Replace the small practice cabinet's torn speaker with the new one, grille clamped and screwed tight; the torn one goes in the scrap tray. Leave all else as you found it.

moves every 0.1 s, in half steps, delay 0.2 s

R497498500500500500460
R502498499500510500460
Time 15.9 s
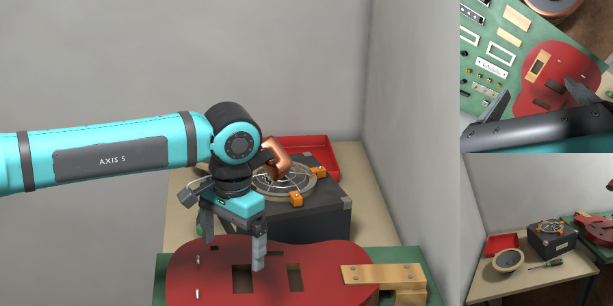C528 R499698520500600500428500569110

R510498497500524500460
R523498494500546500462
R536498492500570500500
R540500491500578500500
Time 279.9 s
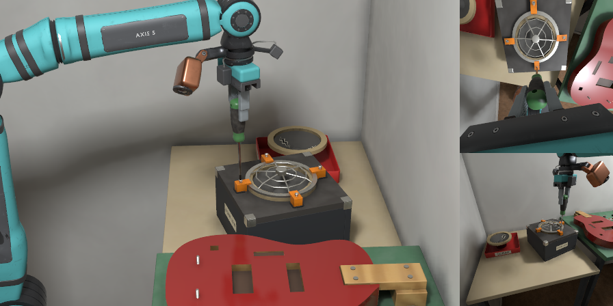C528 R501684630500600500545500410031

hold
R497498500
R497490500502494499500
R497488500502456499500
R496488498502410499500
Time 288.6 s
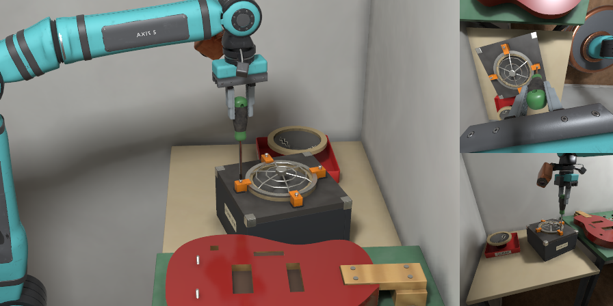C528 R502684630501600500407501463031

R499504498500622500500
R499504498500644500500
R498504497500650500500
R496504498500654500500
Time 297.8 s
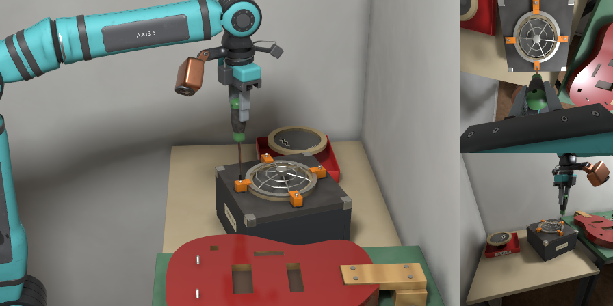C528 R501684630500600500557500418031

R496498498502348499500
R498496497500348497500
R498496497500348497500
R499496498500346497500
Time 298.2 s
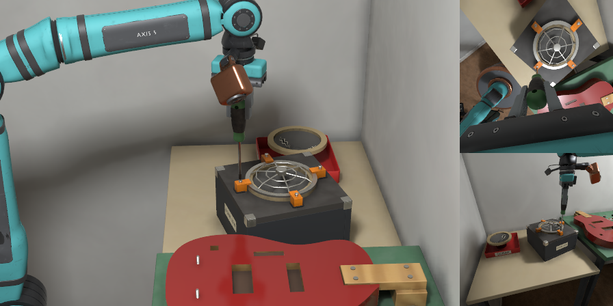C528 R501684629499600500598501482031

R499498498500346500500
R499498498500346500500
R499498498500348500500
R500496500502348499500
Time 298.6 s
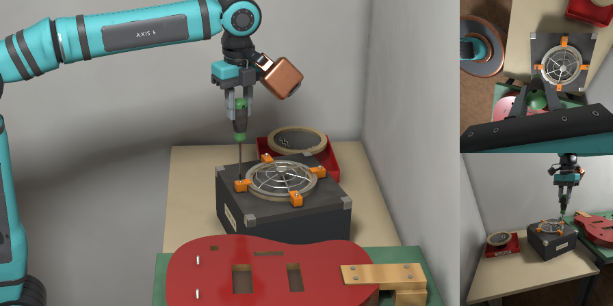C528 R501684629500600500579501561031

R500496500502348499500
R500496500502346499500
R500498500500346500500
R498498501500346500500
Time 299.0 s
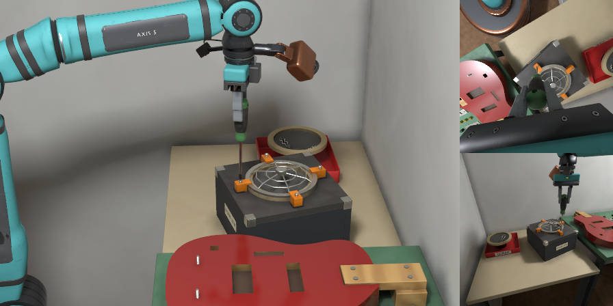C528 R502684629500600499509501600031

R500498503500348500500
R500496503501348502500
R500496503501348502500
R498496501501346502500
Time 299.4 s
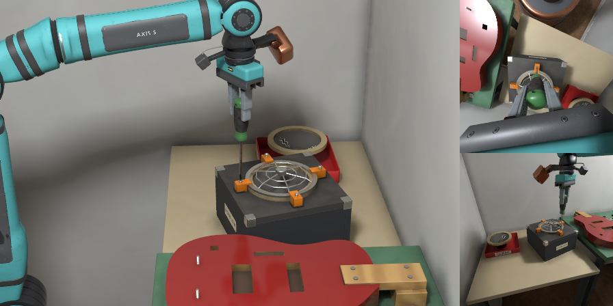C528 R502684629501600499432501573031

R497498502500346500500
R497498502500352500500
R497504502500388500500
R498510501498438501500
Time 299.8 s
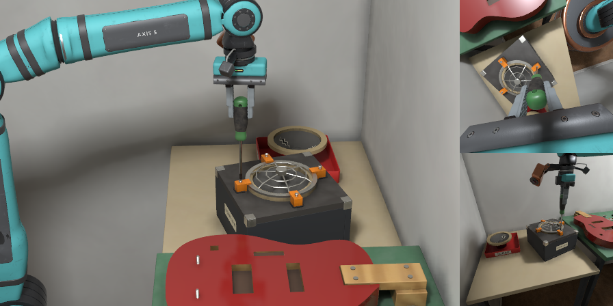C528 R502684629501600500400501499031

R497510500498514501500
R497506500500578500500
R498502497500622500500
R498502497500642500500
